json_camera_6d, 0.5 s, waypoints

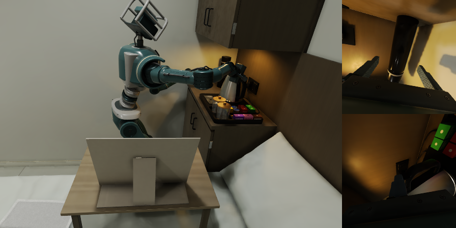R 463 -224 1313, 71 16 69, -38 91 19, 0. L 340 -341 1742, 96 -6 28, -27 -46 84, 104. Base. Camera 1494, 7 -89 -45
{"right": {"position": [0.463, -0.224, 1.313], "rotation": [0.597, 0.395, -0.698, -0.382, 0.905, 0.186], "gripper": 0.000}, "left": {"position": [0.340, -0.341, 1.742], "rotation": [-0.075, 0.886, 0.458, -0.273, -0.460, 0.845], "gripper": 0.104}, "base": [0.000, 0.000, 0.000]}

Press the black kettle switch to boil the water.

{"right": {"position": [0.462, -0.215, 1.318], "rotation": [0.598, 0.390, -0.700, -0.382, 0.907, 0.179], "gripper": 0.001}, "left": {"position": [0.341, -0.340, 1.743], "rotation": [-0.077, 0.886, 0.458, -0.266, -0.461, 0.847], "gripper": 0.104}, "base": [0.000, 0.000, -0.001]}
